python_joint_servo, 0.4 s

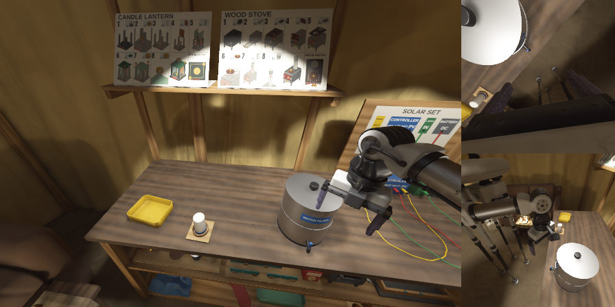R joints 85 111 -76 114 -64 94 -126, 620 -166 296, -1 0 -100, -38 -92 0, 110. Torso joints 664. Base. Camera 255 29 677, 80 27 -54, 32 -95 0
arm.servo_j([1.488, 1.941, -1.328, 1.984, -1.125, 1.640, -2.193])
arm.gripper.move(0.110)
torso.move(0.664)
base.move(0.000, 0.000, 0.000)

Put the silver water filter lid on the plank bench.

arm.servo_j([1.221, 1.946, -1.431, 1.714, -1.172, 1.654, -1.967])
